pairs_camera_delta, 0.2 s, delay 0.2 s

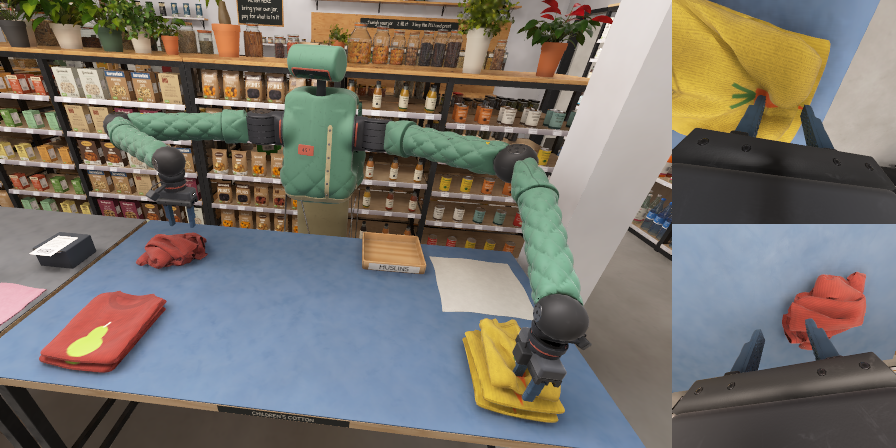R -505 -5 1041, -5 87 49, -99 -9 6, 58. L 426 362 719, -5 87 49, -13 48 -87, 50. Base. Camera 711, 5 -87 -49

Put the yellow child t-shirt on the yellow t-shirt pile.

R: position x=+0 y=+0 z=+0 | L: position x=+0 y=+0 z=-5 rotation rx=-0.2 ry=+0.0 rz=+0.0 grip=-1 | base forward=+0 left=+0 turn_left=+0.0
